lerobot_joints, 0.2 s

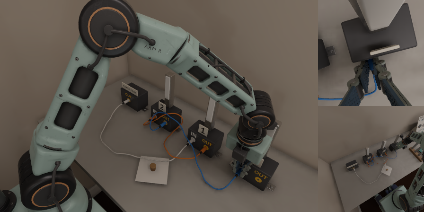R joints 20 26 -25 104 26 45 -56, 457 -301 57, 21 -1 -98, -4 -100 0, 11. Torso joints 231. Camera -37 -382 643, 60 51 -62, 65 -76 1
{"j1.pos": 19.6, "j2.pos": 25.7, "j3.pos": -24.6, "j4.pos": 104.2, "j5.pos": 26.1, "j6.pos": 45.3, "j7.pos": -56.2, "grip.pos": 8, "t1.pos": 230.5}

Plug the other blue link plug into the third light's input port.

{"j1.pos": 19.6, "j2.pos": 25.8, "j3.pos": -24.6, "j4.pos": 104.2, "j5.pos": 26.1, "j6.pos": 45.3, "j7.pos": -56.2, "grip.pos": 0, "t1.pos": 230.6}
